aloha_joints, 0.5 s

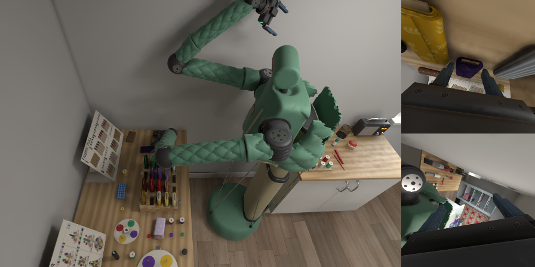R joints 94 -5 3 133 11 75 54, 114 -292 965, -82 -22 -52, -30 -60 74, 110. L joints 77 8 -125 88 31 -71 -57, 775 -86 27, 65 13 -75, -20 98 0, 64. Torso joints 902. Base. Camera 485 950 1462, -3 -65 -76, -99 -7 10
[1.340, 0.137, -2.173, 1.545, 0.533, -1.240, -1.001, 0.58, 1.649, -0.080, 0.045, 2.316, 0.184, 1.310, 0.935, 1.00, 0.902, 0.000, 0.000, 0.000]

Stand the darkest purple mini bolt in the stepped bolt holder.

[1.329, 0.136, -2.175, 1.533, 0.518, -1.231, -1.005, 0.41, 1.648, -0.080, 0.045, 2.317, 0.184, 1.310, 0.935, 1.00, 0.902, 0.000, 0.000, 0.000]
